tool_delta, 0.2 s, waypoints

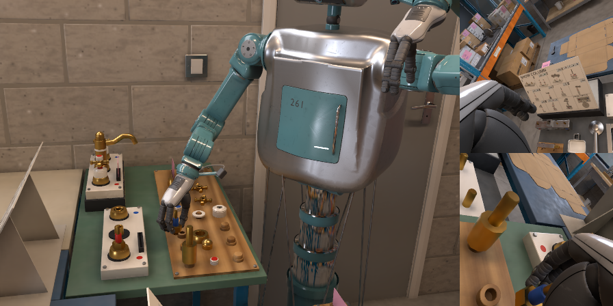R -128 634 1168, 0 100 1, -63 0 -77, 23, tips 15 27 124, 21 65 125, 4 65 125. L 317 165 875, 0 100 0, 61 0 79, 96, tips 15 12 123, 21 -106 124, 4 -106 125. Base. Camera 696, 1 34 94, 100 -3 0

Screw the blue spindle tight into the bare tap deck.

R378509481500500443485t502517496i500489497m501494498 L501501500500500500500 B500500500
